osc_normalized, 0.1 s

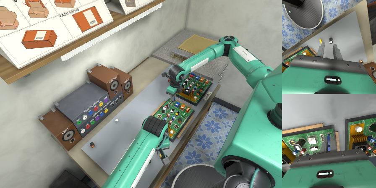R 502 -195 68, 0 0 -100, 0 -100 0, 8. L 362 217 167, 0 0 -100, 66 75 0, 29. Base. Camera 199 467 867, 45 -52 -73, -78 -62 -4

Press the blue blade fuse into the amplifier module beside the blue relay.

[0.001, -0.003, 0.000, 0.000, 0.000, 0.000, 1.00, 0.000, 0.000, 0.000, 0.000, 0.000, 0.000, 0.48, 0.000, 0.000, 0.000]
